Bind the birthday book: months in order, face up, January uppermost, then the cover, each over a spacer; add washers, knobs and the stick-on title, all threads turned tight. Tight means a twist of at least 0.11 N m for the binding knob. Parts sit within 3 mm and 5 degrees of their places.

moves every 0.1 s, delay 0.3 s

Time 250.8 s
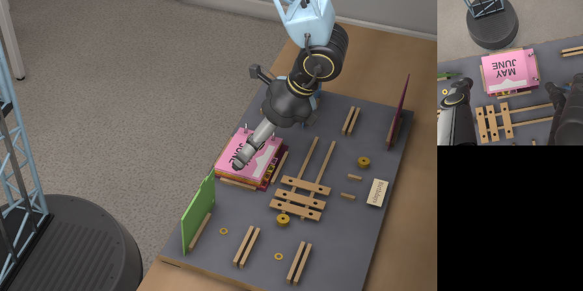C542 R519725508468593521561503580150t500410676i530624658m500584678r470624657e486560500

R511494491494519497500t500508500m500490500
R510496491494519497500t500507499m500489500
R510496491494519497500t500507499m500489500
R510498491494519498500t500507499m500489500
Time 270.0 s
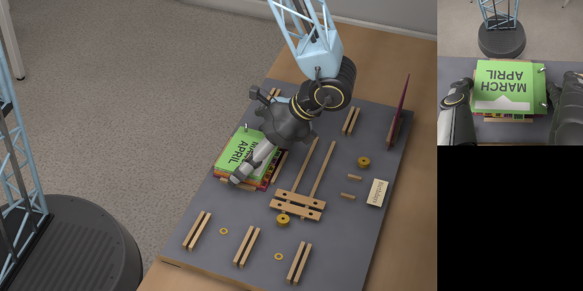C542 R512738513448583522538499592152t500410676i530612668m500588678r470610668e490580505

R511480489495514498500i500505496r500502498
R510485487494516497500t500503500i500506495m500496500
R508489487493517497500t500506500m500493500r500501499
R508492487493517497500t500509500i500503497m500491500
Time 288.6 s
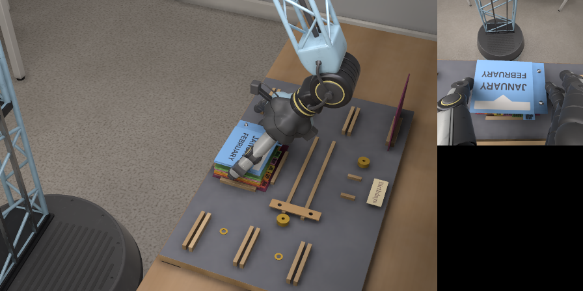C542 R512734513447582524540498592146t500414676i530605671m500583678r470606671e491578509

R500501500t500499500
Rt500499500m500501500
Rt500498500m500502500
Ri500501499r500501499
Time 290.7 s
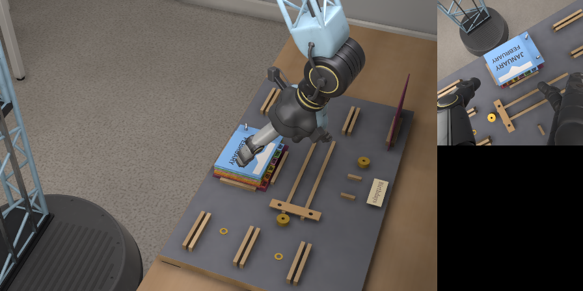C542 R523721497470591527582510556118t500426676i530620661m500567678r470622659e487560504

R507500485492517497500t500509500m500496500
R506501485492517497500t500509500e501494508
R506502486492517497500t500498500
R507503486492517497500t500499500i500503498m500494500r500500499
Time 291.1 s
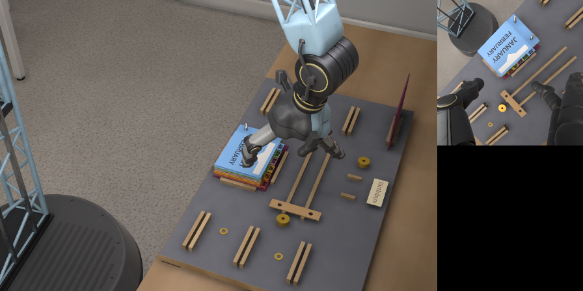C542 R526721491480595523594512533097t500434676i530620661m500555678r470622659e487556504

R507503486492517496500t500499500i500505495m500499500r500503497
R506504485492517496500t500505500
R507504486492517496500t500506500i500503497
R507505486492517497500t500506500r500504496
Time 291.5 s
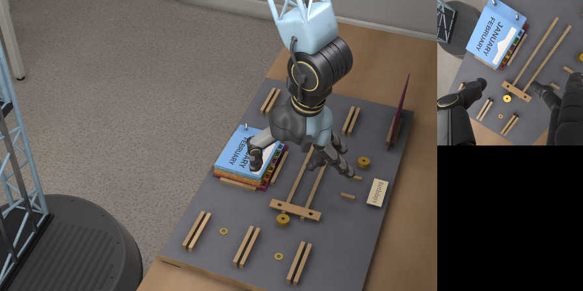C542 R528721486487598517599511511091t500439676i530620661m500553678r470622660e487555507

R507506486493517497500t500502500i500499501m500497500r500503497
R506509487493516497500t500502500i500495505m500495500r500500499
R505513489494513497500t500502500i500501500m500501500r500505496
R504517494496509498500r500505496
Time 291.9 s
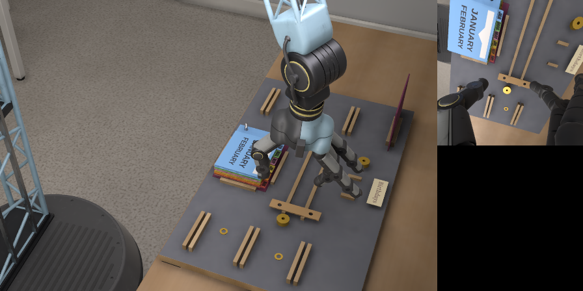C542 R532723479496600508598505483086t500443676i530625657m500552678r470621660e488555510

R502518496497505499500r500508493
R500515498r500504497
hold
hold
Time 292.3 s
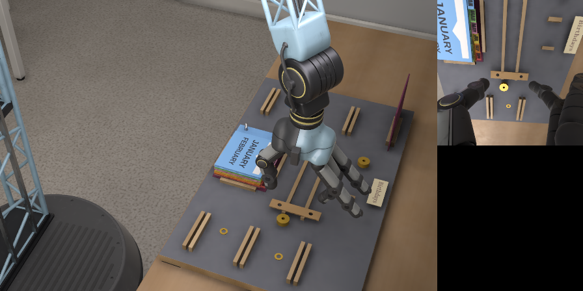C542 R534727474500600501594500465082t500444676i530623658m500550678r470620661e490559513

hold
hold
R500507500
R500513500
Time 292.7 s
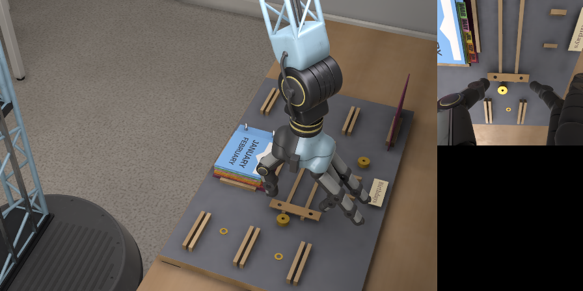C542 R534732474501600499593499463084t500445676i530623658m500552678r470624657e491563514

R500516500
R500511500
R499506500
hold
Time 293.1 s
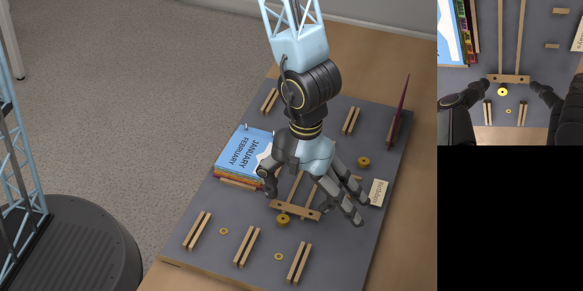C542 R534735474500600499593499463084t500445676i530623658m500552678r470625657e491565514

hold
R500500500t500502500m500498500
Rt500505500m500495500
hold
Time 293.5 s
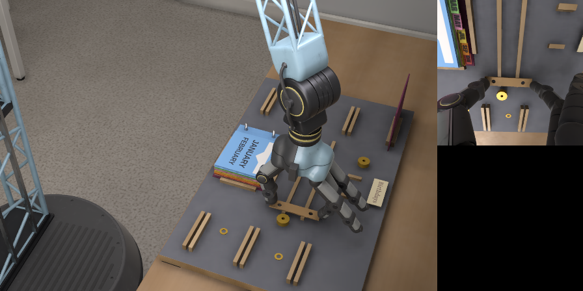C542 R534738474501600499593499463084t500445676i530623658m500552678r470625657e491568513

Rt500505500m500495499
Rt500505498m500495496
Rt500505496m500500501
Rt500502500i500500499m500494500r500498502
Ri500497502m500491501r500493506
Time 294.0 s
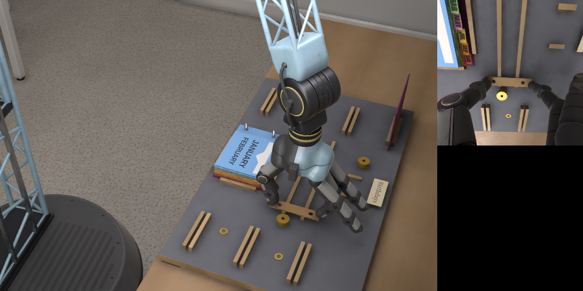C542 R534738474501600499593499463077t500448676i530623658m500548678r470625657e491568513

Rt500501502i500496503r500493506
Rt500505501i500499501m500492497r500493506
Ri500501499m500494497r500494505
hold
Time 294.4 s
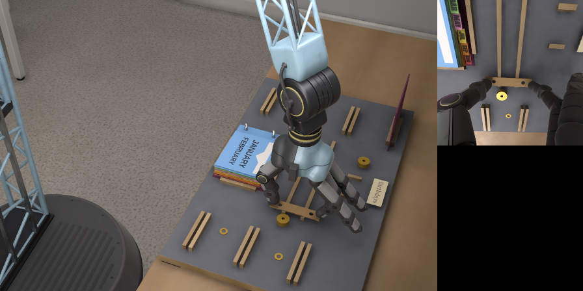C542 R534738474501600499593499463075t500450674i530621660m500549678r470624658e491568513

Ri500501499r500499501
hold
R500496500r500502498
R500488501e499488504
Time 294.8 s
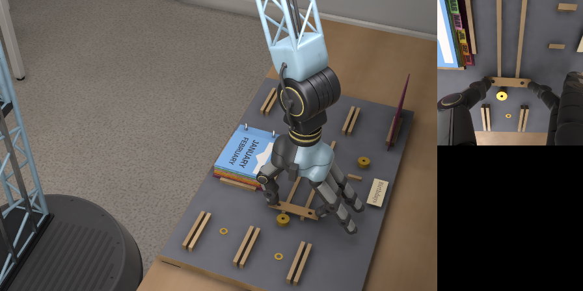C542 R534738474501600499593499463075t500448676i530615665m500547676r470615665e491568513

R498481508e499481507
R494480519501500500500e499476513
R492481531
R489481540
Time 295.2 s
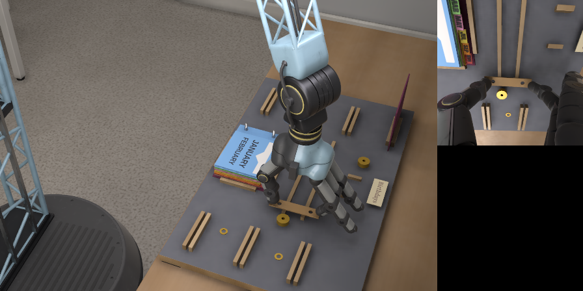C542 R534736474501600499593499463075t500449676i530613666m500548676r470613667e491566513

R487482545
R486484548
R486487548500501501500
R485490549
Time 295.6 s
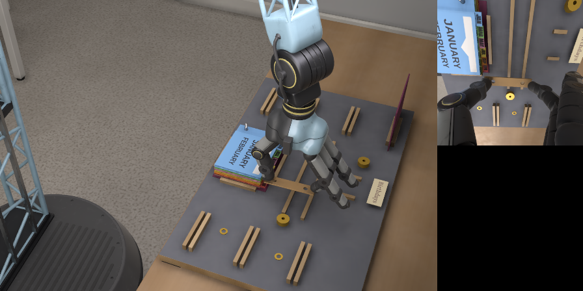C542 R531728485501600500593499463075t500449676i530613666m500548676r470611668e491556520

R485494550
R485497550500500500500
R486501545
R489503539
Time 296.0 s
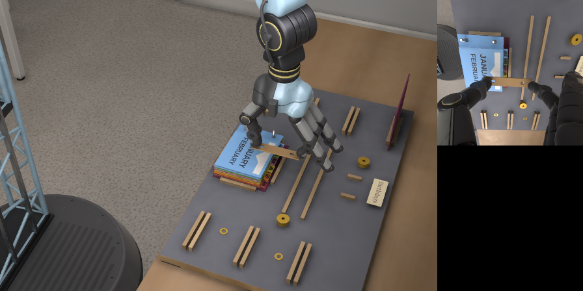C542 R526723501501600499593499462075t500449676i530613666m500548676r470611668e490546531

R492506528
R496510516
R497511506
R499507502501501500500
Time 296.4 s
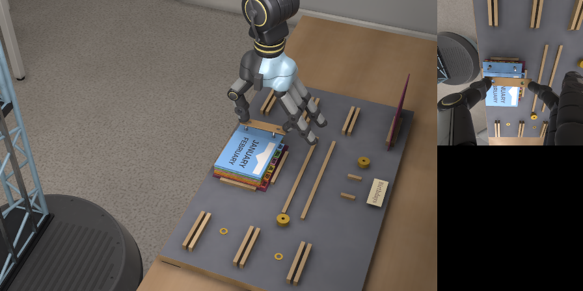C542 R519722522501600499592498462075t500449676i530613666m500548676r470611668e489542541

R500502500
hold
hold
R500501500499499501500
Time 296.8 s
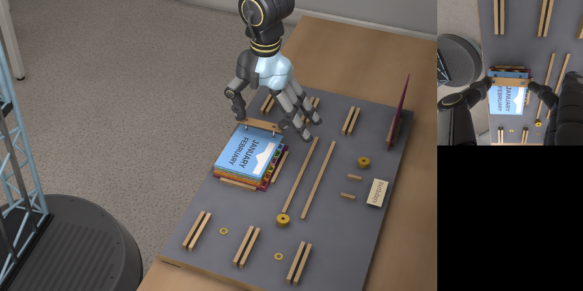C542 R518726527501600499592499462075t500449676i530613666m500548676r470611668e490545543

R500502500498499502500
R500503501
R501504500499500502500
R500506499
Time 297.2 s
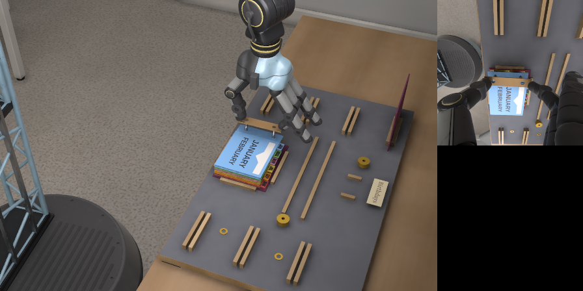C542 R518726527501600500592499461075t500449676i530613666m500548676r470611668e490545543

R500508500
R500510500499500500500
R500512500t500504499i500502498m500494499r500504497
R500509500t500501500i500501499m500498500r500502499
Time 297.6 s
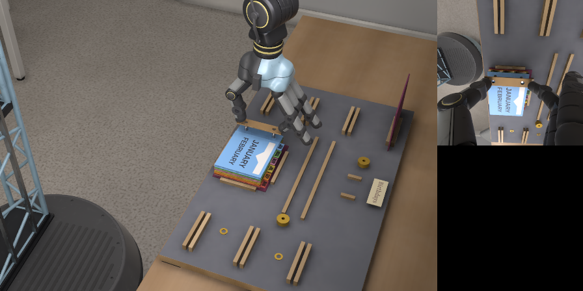C542 R518728527498600498593501462075t500449676i530613666m500548676r470611668e491548548

R500505499t500499500i500501499m500501501r500501500
R500502499
Rt500499500m500502502
Rt500499500m500502501
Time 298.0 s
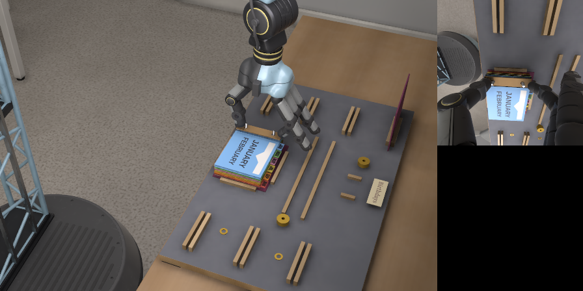C542 R518732527498600497593501462076t500448676i530612668m500547676r470611668e492552548

Rt500497500i500504497m500503501
Rt500494500i500508494m500506500r500505496
Ri500510492m500504500r500508494
R500494500t500497500i500507494m500502500r500510492
R501485501500499500500i500505496m500501501r500509493e497488506
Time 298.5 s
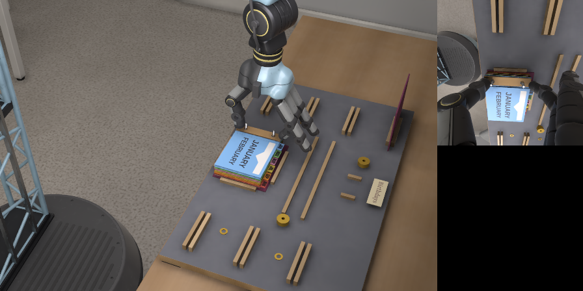C542 R518732527498600497593501462080t500447676i530610669m500550677r470611668e492552548

R506481502498496498500t500496500i500505496m500504501e495484512
R512484503496493496500t500492500i500513489m500507500r500505495e496489517
R519489505494489495500t500489500i500511490m500510500r500504496e496492523
R525491506493486494500t500488500m500511500
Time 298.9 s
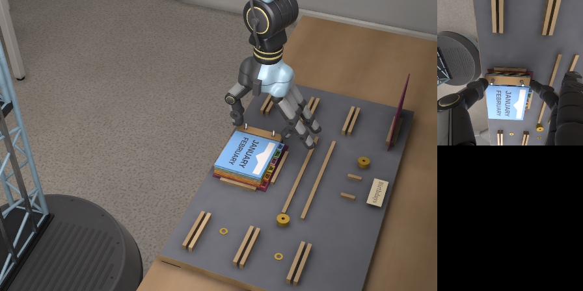C542 R518730527498600497593501462089t500442676i530613667m500554678r470619662e492550549

R528492507491484493500t500488500m500511500
R529492506491484493500t500488500i500503497m500511500
R530492507491483493500t500492500i500503497m500511500
R529493507491483492500t500491500i500503497m500511499
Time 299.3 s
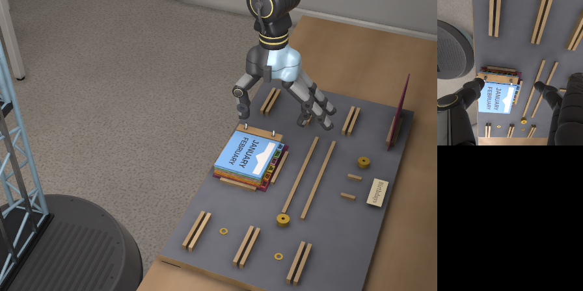C542 R525725528505599490597492476109t500432676i530621661m500564678r470624657e490546556

R528493506490483492500t500489500i500503497m500511499
R528492506490484492500t500487500i500506495m500511500
R529492506490484493500m500509500
R528493506490484493500i500505496
